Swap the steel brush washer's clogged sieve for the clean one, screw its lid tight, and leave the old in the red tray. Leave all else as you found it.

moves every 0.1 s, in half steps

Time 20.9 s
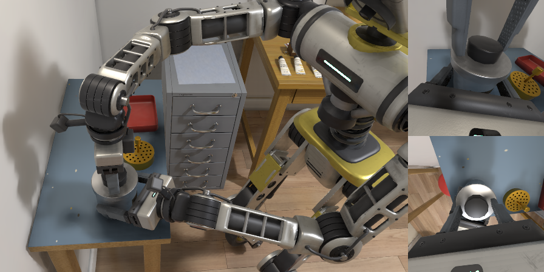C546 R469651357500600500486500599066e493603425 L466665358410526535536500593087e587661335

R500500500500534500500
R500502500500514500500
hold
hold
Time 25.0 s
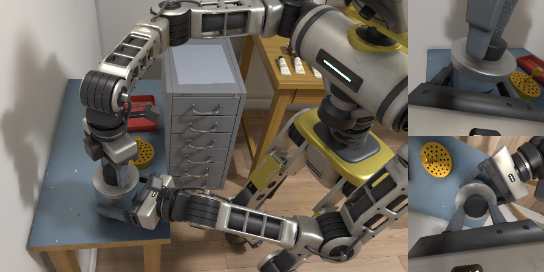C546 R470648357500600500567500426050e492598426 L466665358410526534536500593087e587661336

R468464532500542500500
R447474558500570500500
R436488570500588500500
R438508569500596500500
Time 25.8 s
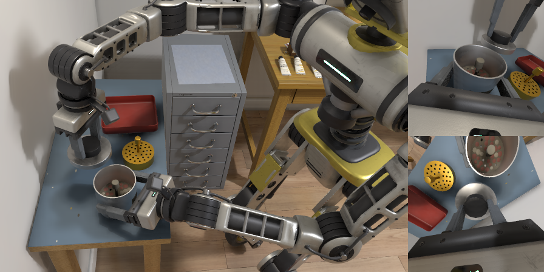C546 R451654377500600500458500409050e490601439 L466665358410526534536500593087e587661336

R492588509500570500500
R498568503502544501500
R500542500500522500500
R500524500
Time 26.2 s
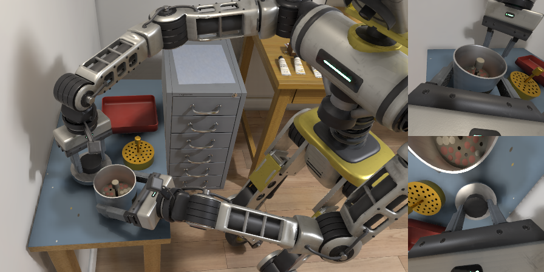C546 R450669379500600500428501430050e490608438 L466665358410526534536500593087e587661336

R500510500
R500504500499500502522
R500502500
hold
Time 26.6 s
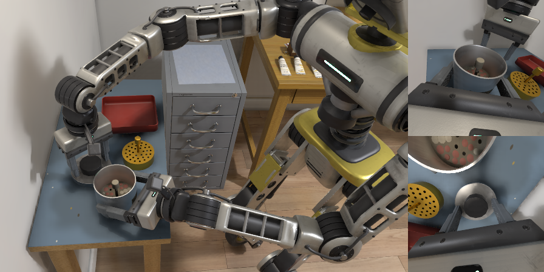C546 R450671379500600499427500432072e491609438 L466665358410526534536500593087e587661336

hold
hold
hold
R500486500
R500468500500504500494
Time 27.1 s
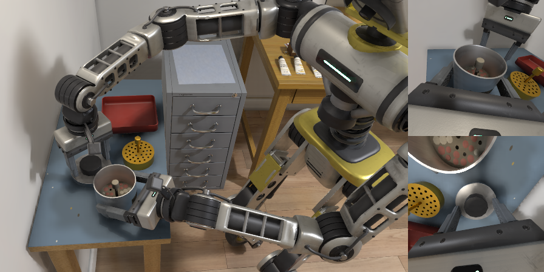C546 R450670379500600499427500432072e490608439 L466665358410526534536500593087e587661336

R501444496498526503500
R507426490493552507490
R514424480487572508500e496480524
R522434472483582507492
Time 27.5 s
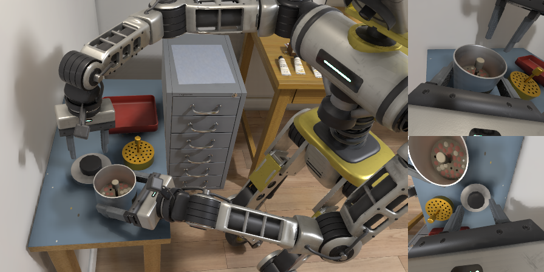C546 R452654376494600494406492466049e489603442 L466665358410526535536500593087e587662336

R531450463481586506500
R538462456478586504492
R544476450476586500500
R545486449474586499492
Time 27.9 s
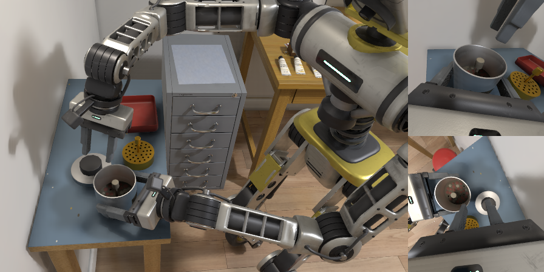C546 R460647366484597484405489530033e489603444 L466665358410526535536500593087e587662336

R548496445474582499500
R548504445475574497500
R535514461481552496500
R519520479488530496500
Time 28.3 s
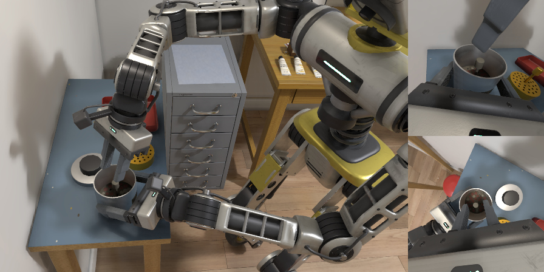C546 R469648357477595478428499570034e490606440 L466665358410526535536500593087e587662336

R506516495494514498500
R501508498
hold
hold
hold
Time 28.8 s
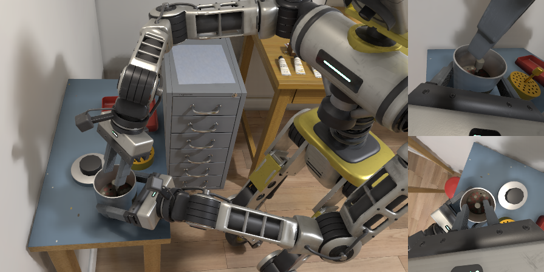C546 R469650356476595477431500572034e490607440 L466665358410526535536500593087e587662336

R497512501
R496526502
R496542502
R499544502
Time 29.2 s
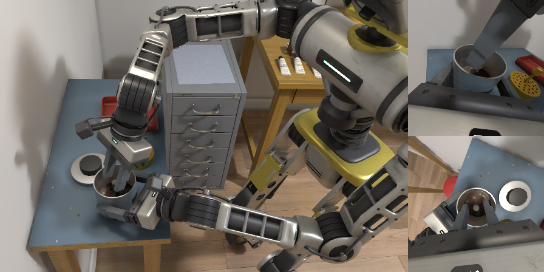C546 R469655356477595477431500572034e490609440 L466665358410526535536500593087e587662336

R500536500
R500522500
R501512498
hold
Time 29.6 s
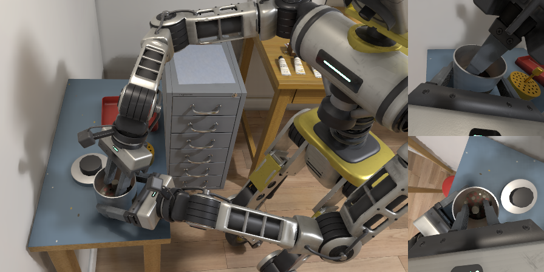C546 R469661356477595477431500572034e491612440 L466665358410526535536500593087e587662336

hold
R500500500500500500466
hold
hold
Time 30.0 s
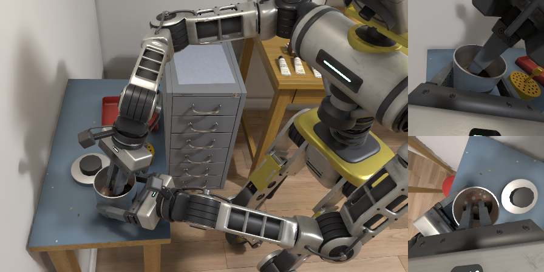C546 R469661356477595477431500572014e491612440 L466665358410526535536500593087e587662336

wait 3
R500484500
R500466500
R500440500
R500424500
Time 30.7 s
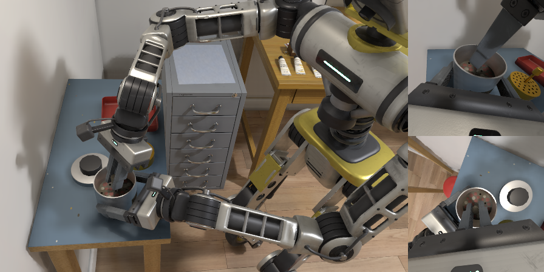C546 R469656356477595478431500572014e490609440 L466665358410526535536500593087e587662336

R500414500
R501414503500502500500
R499412516500506500500
R497414537501512498500
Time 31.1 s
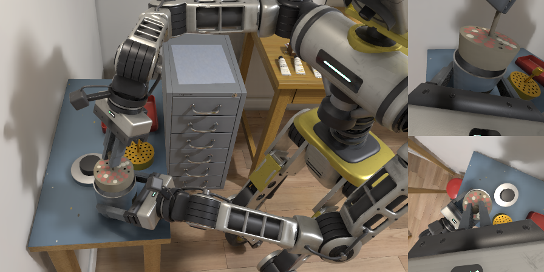C546 R469636358476595478432500574014e489601440 L466665358410526535536500593087e587662336

R494442569501518498500
R494478593501522498500
R493508608501524498500
R493526608501524498500
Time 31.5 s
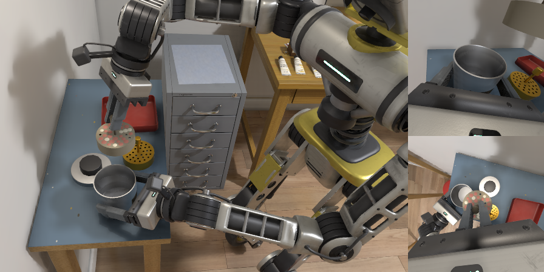C546 R467628373474595481442500582014e489598454 L466665358410526535536500593087e587662336

R492534606501524498500
R492534606500526500500
R492534606502526501500
R493536608502526501500
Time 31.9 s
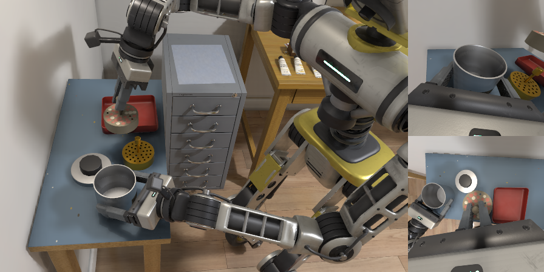C546 R466636398471595487460500592014e494602474 L466665358410526535536500593087e587662336

R493536605500524500500
R494536603500522500500
R493542598500520500500
R494544586500518500500
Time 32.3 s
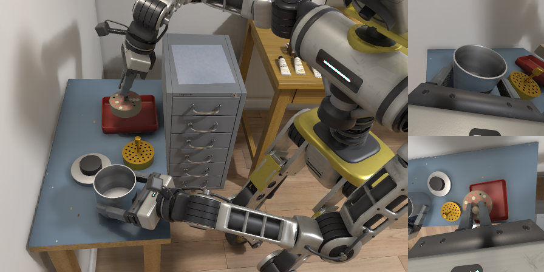C546 R464645420469595492476500597014e505602492 L466665358410526535536500593087e587662336

R496540558500512500500
R498530530502506501500
R499518512
R501508503
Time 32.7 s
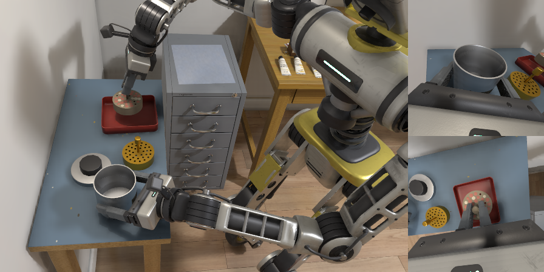C546 R464651429468595495482500598014e510602498 L466665358410526534536500593087e587662336

hold
hold
hold
R500512500
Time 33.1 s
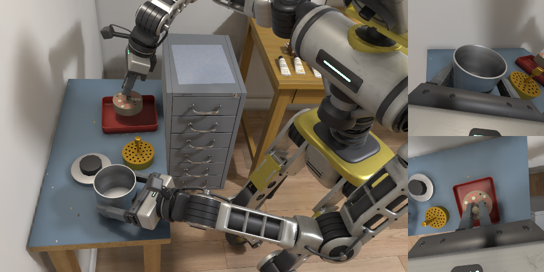C546 R464652429468595494482500598014e510602498 L466665358410526535536500593087e587662336

R500524500
R500534500
R500536500
R500530500
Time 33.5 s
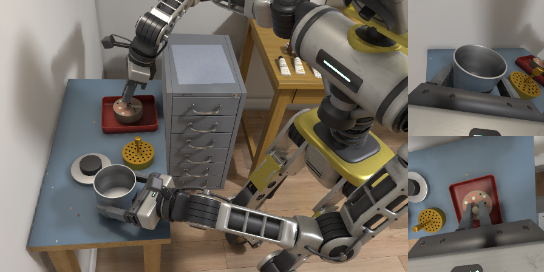C546 R463659429468595495482500598014e510604498 L466665358410526535536500593087e587662336

R501520498
R500508500
R500504500500500500532
hold
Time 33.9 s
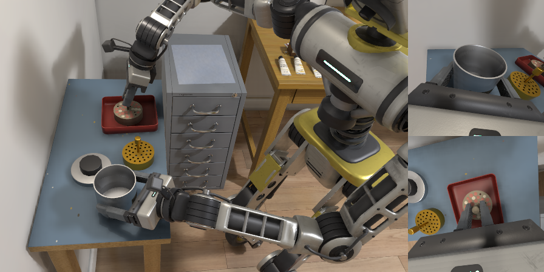C546 R463661429468595494482500598035e510604498 L466665358410526535536500593087e587662336

hold
hold
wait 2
R502486501
R502470497
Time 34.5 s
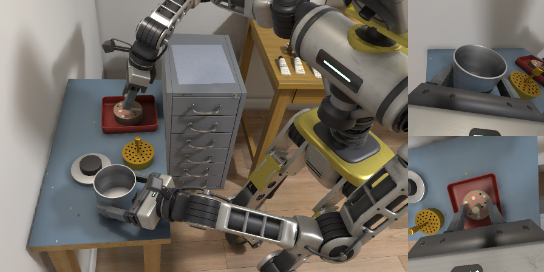C546 R463661429468595495482500598046e510604498 L466665358410526535536500593087e587662336

R506448480500494500500
R512438458498486499500
R522450430500478500500e465496459
R530468411500472500500
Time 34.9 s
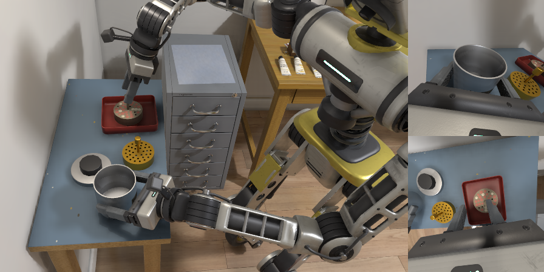C546 R465650423469595492476500597046e506603493 L466665358410526534536500593087e587662336

R534482399500470500500
R534492399500470500500
R531504402500472500500
R529512413500476500500
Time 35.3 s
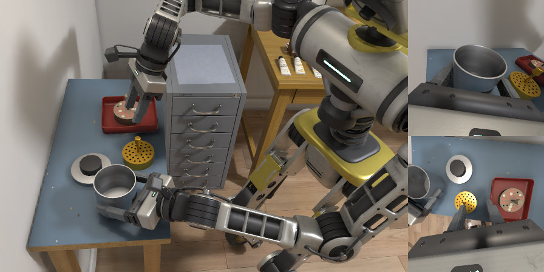C546 R473647402471595486455500589046e497606478 L466665358410526534536500593087e587662336

R519518440499484502500
R512522469499492502500
R502516490
R499508497498498499500
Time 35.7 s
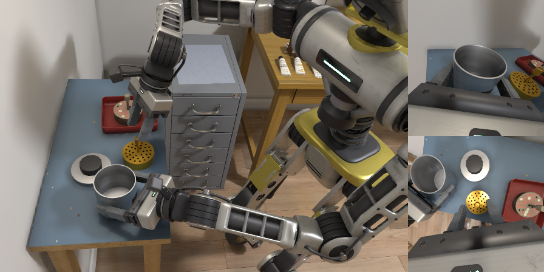C546 R476651391472594483446499584046e494609472 L466665358410526535536500593087e587662336

R500502500
hold
hold
hold
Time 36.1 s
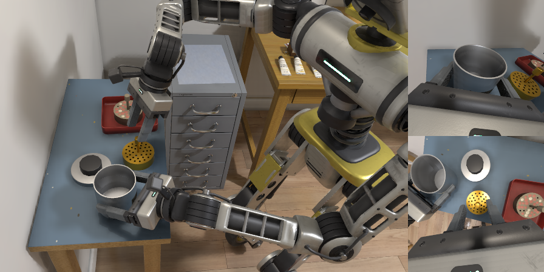C546 R476651390472594482446500584046e494609472 L466665358410526535536500593087e587662336

R499512502
R499526502
R499540502
R500544500
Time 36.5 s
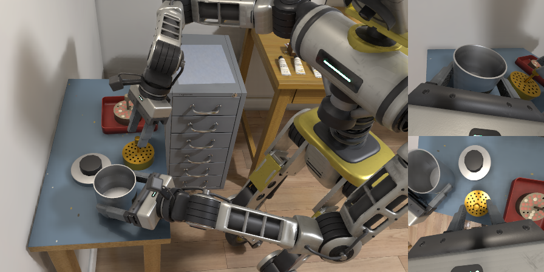C546 R476657391473594482446500584046e495611472 L466665358410526535536500593087e587662336

R500534500
R502522501e501502498
R500510500e500498500
R500504500e499498497
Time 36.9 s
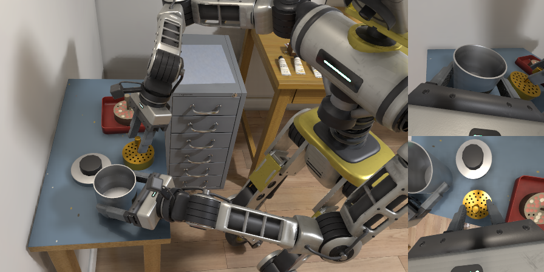C546 R476661391472594482446500584046e495612473 L466665358410526535536500593087e587661336

hold
hold
R500498500500500500460
R500500500500500500460
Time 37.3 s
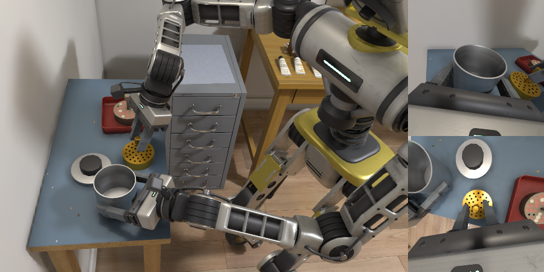C546 R476662391472594482446500584032e495612473 L466665358410526535536500593087e587662336

R500500500500500500469
hold
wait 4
R500484500
R499464497500498500500
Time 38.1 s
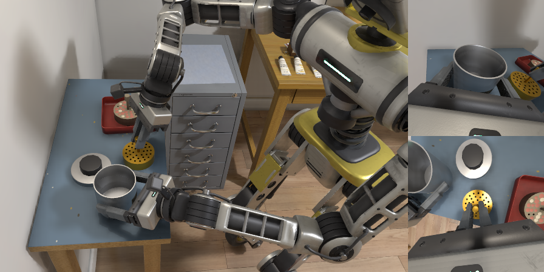C546 R476661391473595482446500584014e495612473 L466665358410526534536500593087e587662336

R496434485500496500500
R494412469500492500500
R489408446500488500500
R484418428500486500500
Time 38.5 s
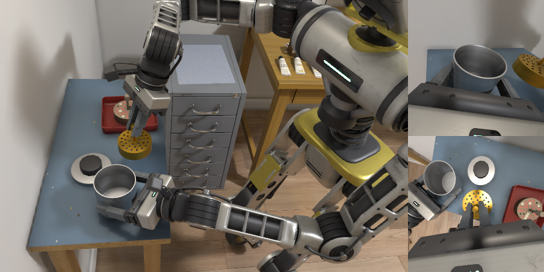C546 R475644384474594480441500581014e492606466 L466665358410526534536500593087e587662336

R481432411500486500500
R480448403500488500500
R481474401499488502500
R481496409499490502500
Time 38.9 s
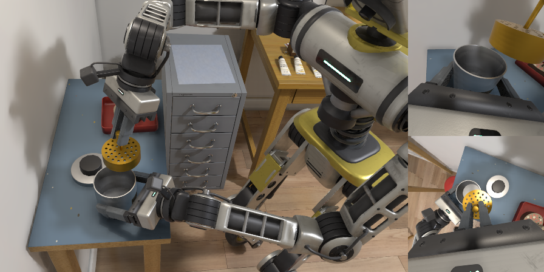C546 R471633365476595479433500575014e489601446 L466665358410526534536500593087e587662336

R485516441499494502500
R494528474499496502500
R498524496
R500510500
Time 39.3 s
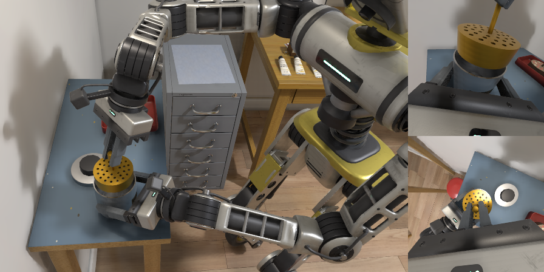C546 R469637357476594477431500572014e490602439 L466665358410526534536500593087e587662336

R500502500
hold
hold
hold
R499510502
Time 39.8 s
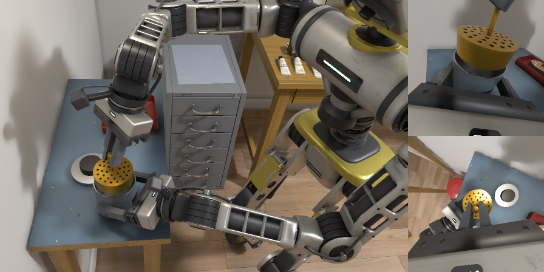C546 R469638357476594477431500572014e490602439 L466665358410526534536500593087e587662336

R499522502
R499536502
R500544500
R500554500
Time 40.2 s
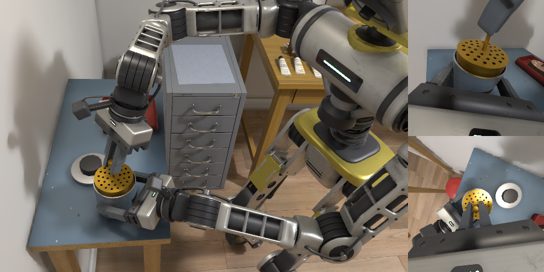C546 R469645357476594477431500572014e490606440 L466665358410526535536500593087e587662336

R500562500
R499562502
R500554500
R500538500
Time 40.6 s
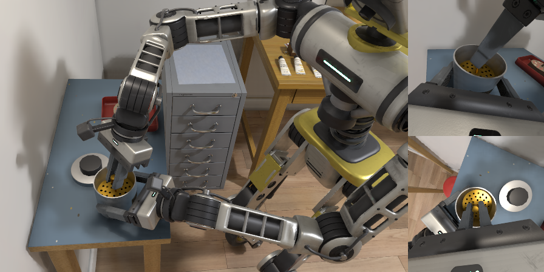C546 R469656357476594477431500572014e491612441 L466665358410526535536500593087e587662336

R500522500
R500510500
R500506500500500500518
hold
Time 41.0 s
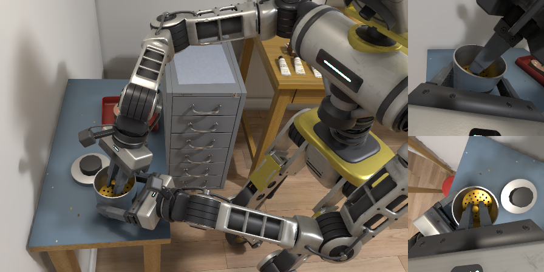C546 R469661357476594477431500572028e491613441 L466665358410526535536500593087e587662336

hold
hold
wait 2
R500484500
R500466500502498501506
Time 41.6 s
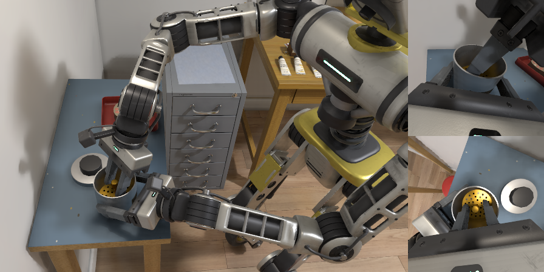C546 R469660357476594477431500572032e491613441 L466665358410526535536500593087e587662336

R498440503506482502500
R494422508513462502511
R481430523523440502500
R468454539528422502510
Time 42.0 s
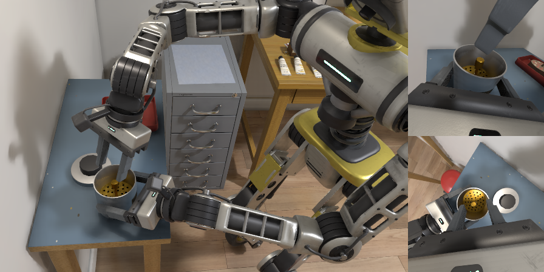C546 R467646359480596481415493552048e490604440 L466665358410526535536500593087e587662336

R459488549529412501500
R456514550527410499511
R457532548524410497500
R460540547521410495509
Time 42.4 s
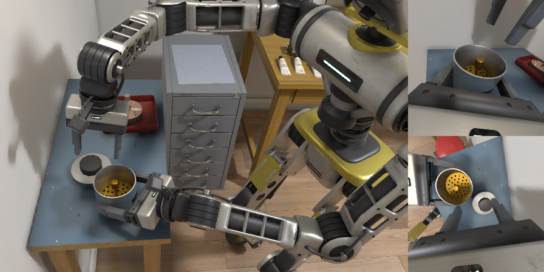C546 R458647369490599491401489488069e489601441 L466665358410526535536500593087e587662336

R460548547517412493500
R462552544516418491500
R474546531512440494500
R487534515507466497500
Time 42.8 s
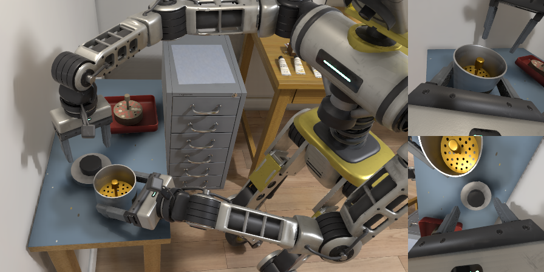C546 R451657378500600499423499436078e490604439 L466665358410526534536500593087e587662336

R495518507503484499500
R499508502500496500503
hold
hold
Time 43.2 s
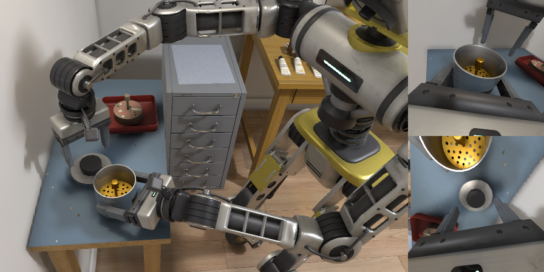C546 R450660379500600500427500431081e490605439 L466665358410526534536500593087e587662336

R500500500500500500500
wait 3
R500512500500498500492
R500526500
R502540501
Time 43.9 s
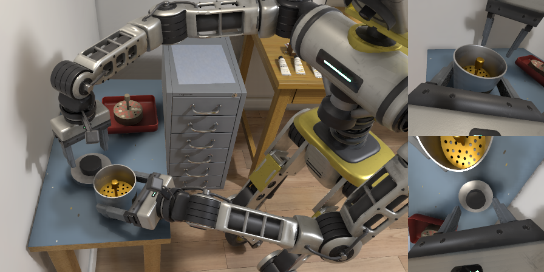C546 R450662379500600500428500431073e490606439 L466665358410526534536500593087e587662336

R502544501
R500534500
R499522497
R499510497
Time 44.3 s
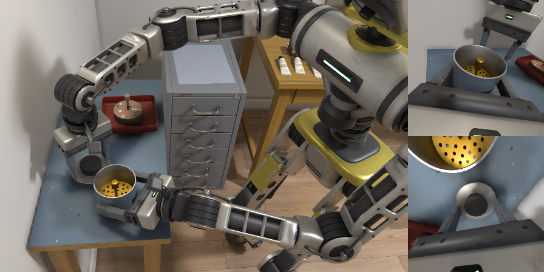C546 R450670379500600500428500431073e491609438 L466665358410526534536500593087e587662336

R500504500
hold
R499500502500500500460
R500500500500500500460
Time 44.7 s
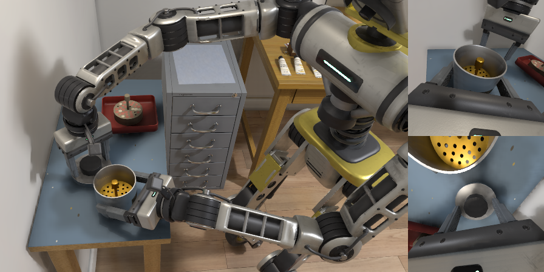C546 R450670379500600500428500431058e491609438 L466665358410526534536500593087e587662336

R500500500500500500460
R500500500500500500490
R500500500500500500490
R500500500500500500490
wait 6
R500486500500494500500
R501468498500482500500
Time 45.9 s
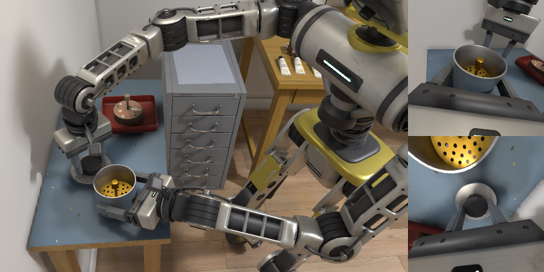C546 R450670379500600500429500430050e491609438 L466665358410526534536500593087e587662336

R503438495500458500500
R507420493500434500500
R512414486500416500500
R518422481500410500500
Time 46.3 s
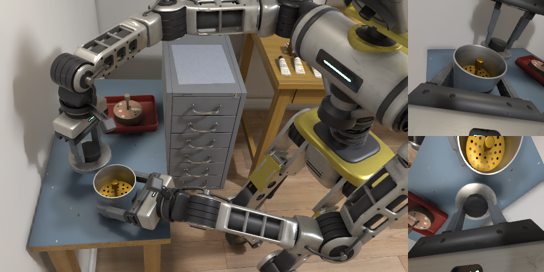C546 R451655377500600500466500406050e490602439 L466665358410526535536500593087e587662336

R528436471500408500500
R535450461500408500500
R544466450500408500500
R550482445500410500500
